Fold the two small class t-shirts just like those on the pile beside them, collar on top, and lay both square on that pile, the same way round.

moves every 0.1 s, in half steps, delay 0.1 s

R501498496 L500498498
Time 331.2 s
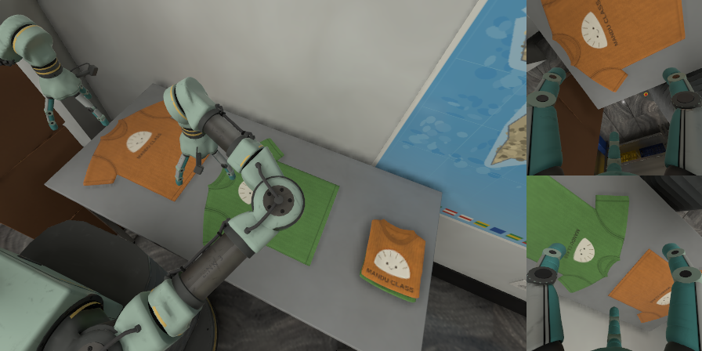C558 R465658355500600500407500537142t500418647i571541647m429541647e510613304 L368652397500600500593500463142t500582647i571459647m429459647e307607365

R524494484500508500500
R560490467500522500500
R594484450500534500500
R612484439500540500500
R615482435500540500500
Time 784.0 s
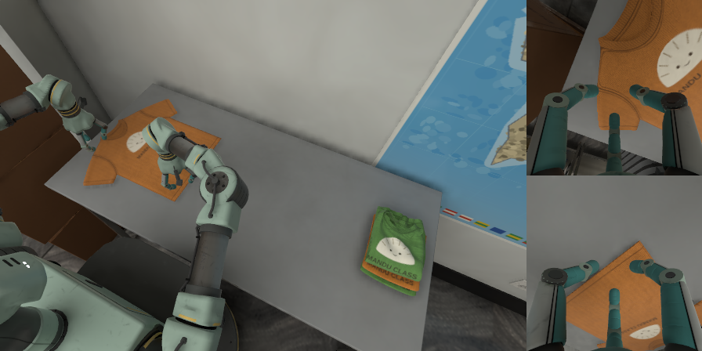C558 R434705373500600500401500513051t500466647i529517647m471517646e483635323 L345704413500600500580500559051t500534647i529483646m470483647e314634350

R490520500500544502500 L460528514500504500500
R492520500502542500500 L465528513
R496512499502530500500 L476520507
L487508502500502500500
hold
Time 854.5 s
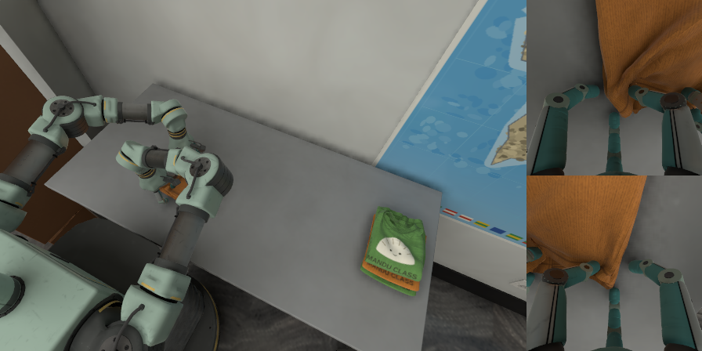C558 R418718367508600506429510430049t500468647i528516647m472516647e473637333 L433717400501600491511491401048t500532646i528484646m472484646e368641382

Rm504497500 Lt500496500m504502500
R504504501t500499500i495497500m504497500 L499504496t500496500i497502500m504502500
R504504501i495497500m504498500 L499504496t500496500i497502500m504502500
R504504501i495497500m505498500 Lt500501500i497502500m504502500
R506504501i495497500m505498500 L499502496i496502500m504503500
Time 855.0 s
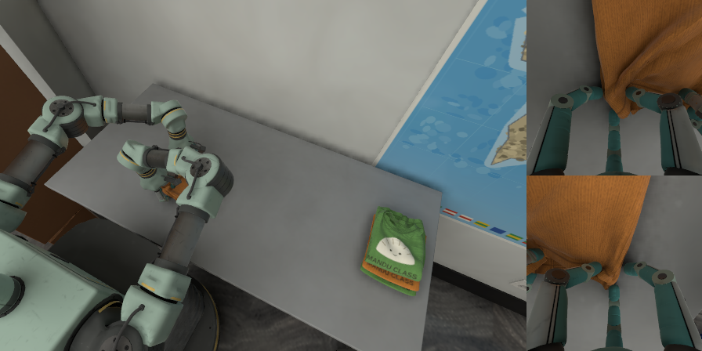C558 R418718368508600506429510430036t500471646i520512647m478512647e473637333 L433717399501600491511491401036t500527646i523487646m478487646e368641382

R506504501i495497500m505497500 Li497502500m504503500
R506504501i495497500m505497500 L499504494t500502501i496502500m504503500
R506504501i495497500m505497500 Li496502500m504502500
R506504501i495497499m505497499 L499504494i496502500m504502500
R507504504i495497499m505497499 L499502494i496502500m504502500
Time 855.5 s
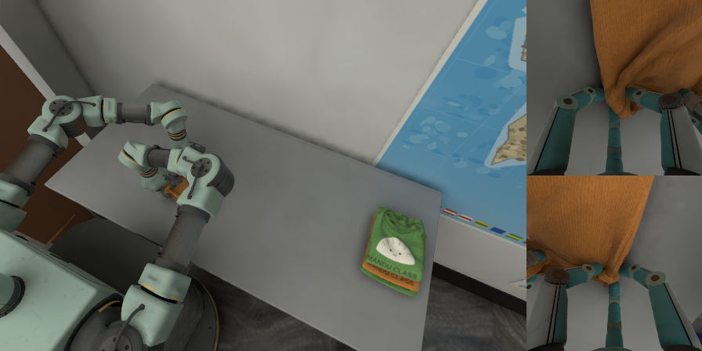C558 R419718368507600506429510430025t500472645i514508647m485509647e473637333 L433718399501600491511491401028t500527645i518489646m484491647e368641382

Ri495497500m505497500 Li496502500m504502500
R507504504i496498500 L499504494i496503500m505503500
Ri496498500m505497500 L502504492i496503500m505503500
R506504501i495497499m506497499 Li496503500m505503500
R506504501i495497499m506496499 L500504492i496502500m505503499
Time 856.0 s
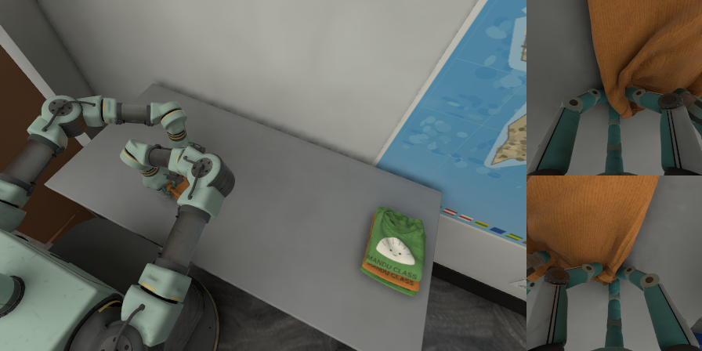C558 R420718369507600506429510430017t500472645i508505647m490506648e474637333 L433718398501600491511491401019t500527645i513493647m489494647e368640382

R508504502i494497499m506496499 L500504492i495503500m505503500
Rm507496499 Li495503499m506503499
Rm503499498 Li494503499
Rt500507498i486493491m515493491 Li494503499m507503499
R504504499t500516494i475487481m525487481 Li494503499
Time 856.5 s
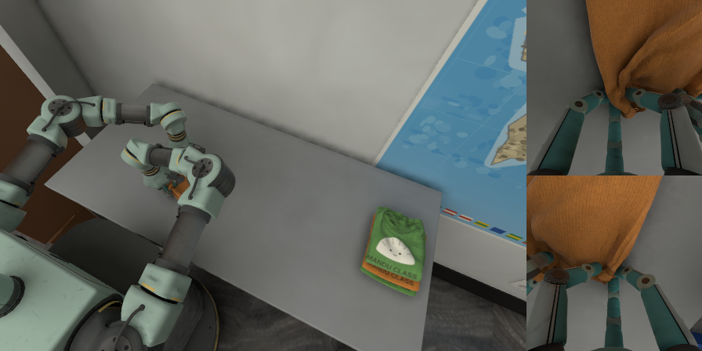C558 R420718370507600506429510430015t500471646i508503648m491504649e474637333 L433718398501600491511491401013t500526645i510495648m493497648e367640382

Rt500522491i468484473m533483473 Li493504499
Ri469487475m532486475 Lt500502501i495502497
R501502496 Lt500493498i484508490m516507490
Lt500484494i474513480m527513479
Ri468489475 Lt500479491i467516473m533516472
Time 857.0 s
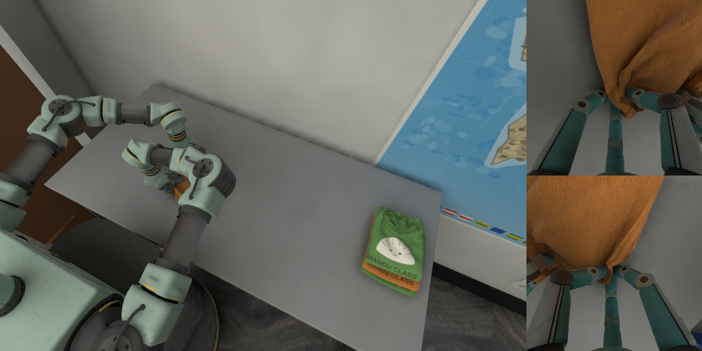C558 R421718370507600506429510430008t500480643i507497646m492499646e474638333 L433718398501600491511491401010t500524645i509498648m495501648e367640382

hold
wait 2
R503488496 L503490496
R503472496 L503476496
R505458497 L505462495
R505452495 L506452493
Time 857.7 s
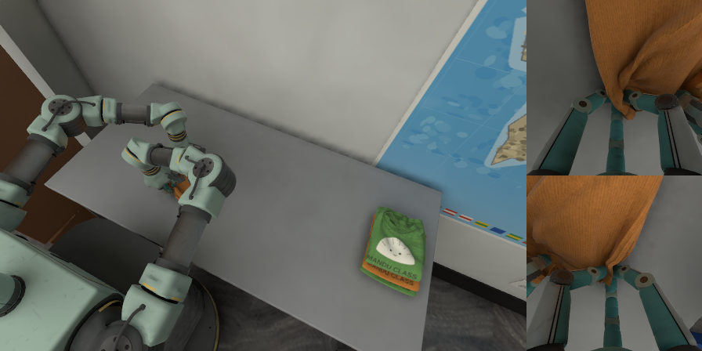C558 R421717370507600506429509430008t500480643i507497646m492499646e474637333 L433717398501600491511491401007t500520644i509501647m495503647e368640382

R510446492 L512444492
R517440487 L516438489
R523436486 L523434486
R525432487 L525432487
R524434484 L525434487
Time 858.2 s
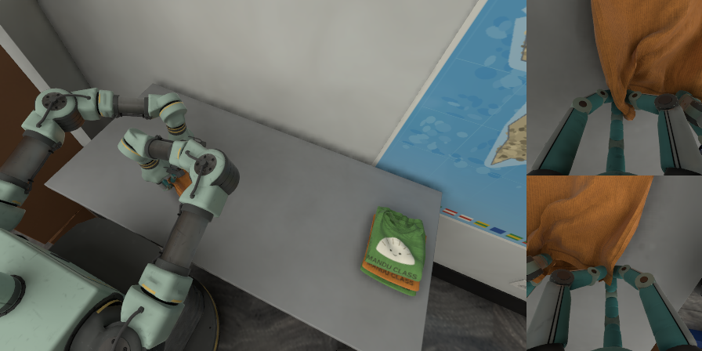C558 R423706369507600506429509430008t500480643i507497646m492499646e477629330 L436706396501600492511492401007t500520644i509501647m495503647e369633380

R521436486 L523438488
R515454489 L516456491
L507474493
hold
hold
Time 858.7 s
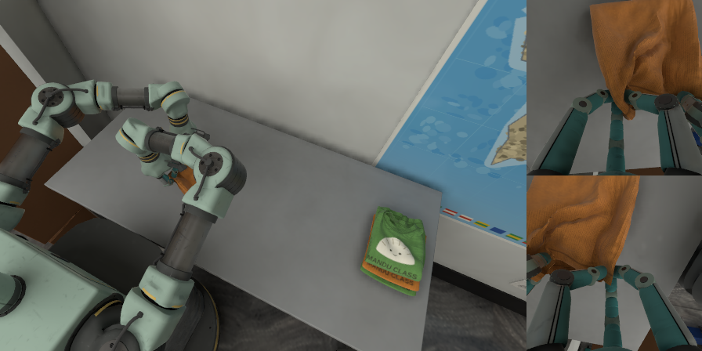C558 R427695366507600506429509430008t500480643i507497646m492499646e481621326 L440695394501600492511492401007t500520644i509501647m495503647e373626378

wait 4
R500498498
hold
hold
R510484492 L507484493
R524464482500498500500 L521464486500498500500
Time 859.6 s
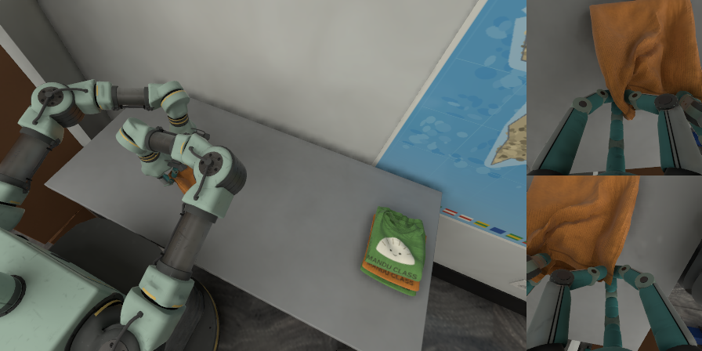C558 R427695367507600506429509430008t500480643i507497646m492499646e481621326 L440695394501600492511492401007t500520644i509501647m495503647e373626378

R538446475502496500500 L533446480500496500500
R545440470502494500500 L538440475500494500500
R545440470500494500500 L538440473500494500500
R544442472500494500500 L538442475500494500500
R542442474500494500500 L537442477500494500500
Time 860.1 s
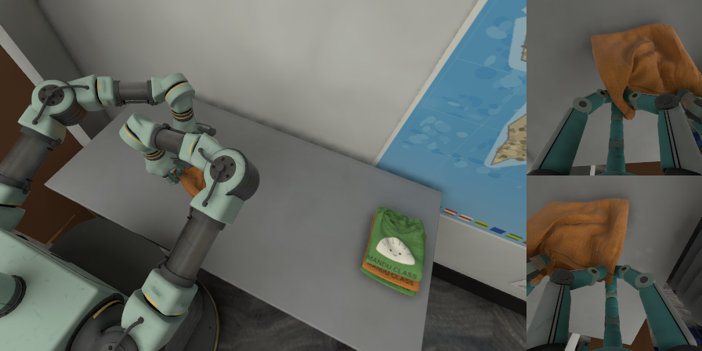C558 R435685362507600507431509428008t500480643i507497646m492499646e488615320 L447684391501600491514491401007t500520644i509501647m495503647e378621375

R542444474500494500500 L535444477500494500500
R542442474498494500500 L535442477500494500500
R542444474498494500500 L536444475500494500500
R538446473500486500500 L525446478500486500500
R530452473502478500500 L506454481500478500500
